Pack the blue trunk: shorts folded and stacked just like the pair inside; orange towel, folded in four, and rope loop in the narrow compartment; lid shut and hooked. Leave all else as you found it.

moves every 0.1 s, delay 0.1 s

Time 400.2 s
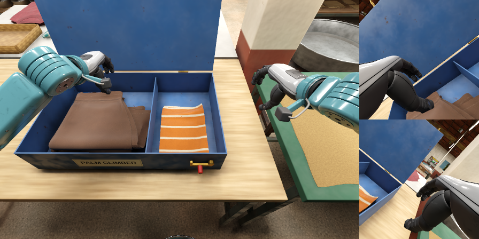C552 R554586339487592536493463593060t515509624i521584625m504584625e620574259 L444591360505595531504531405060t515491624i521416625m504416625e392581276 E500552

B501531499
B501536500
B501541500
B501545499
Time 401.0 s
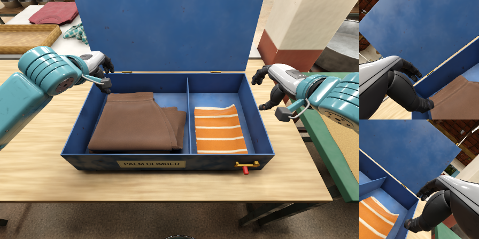C552 R554586339487592536493463593060t515509624i521584625m504584625e620574259 L444591360506595531504531405060t515491624i521416625m504416625e392581276 E500552

B501563500
B502565500
B502567499
B502569499
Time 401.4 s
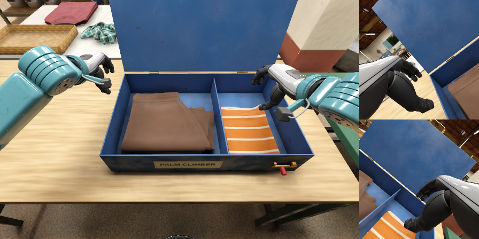C552 R554586339487592536493463593060t515509624i521584625m504584625e616574259 L444591360506595531504531405060t515491624i521416625m504416625e388581277 E500552

B501571499
B501572499
B502573499
B502573499
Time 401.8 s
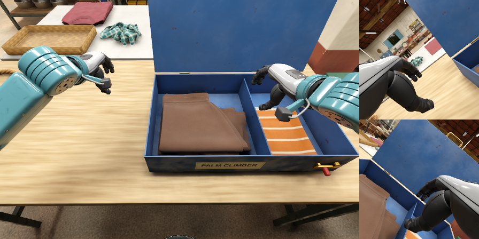C552 R554586339487592536493463593060t515509624i521584625m504584625e620574259 L445591360506595531504531405060t515491624i521416625m504416625e392581276 E500552

B502573499
B502573499
B501572499
B501570499
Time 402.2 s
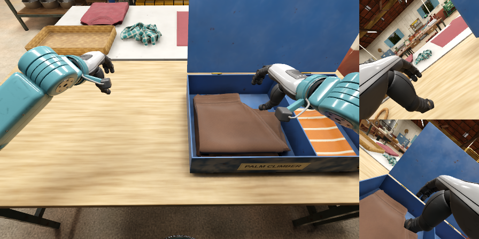C552 R554586339487592536493463593060t515509624i521584625m504584625e620574259 L444591360506595531504531405060t515491624i521416625m504416625e392581276 E500552

B502569499
R501500500 B502567499
B501565499
B501562499
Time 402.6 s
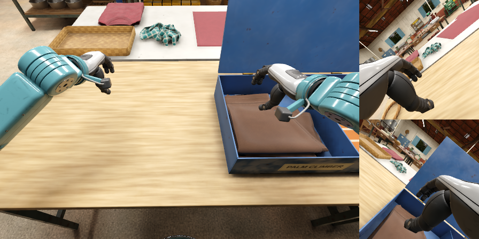C552 R554586339487592536493463593060t515509624i521584625m504584625e620574259 L445591360506595531504531405060t515491624i521416625m504416625e392581276 E500552

B501559499
B502555499
B502552500
B501548500
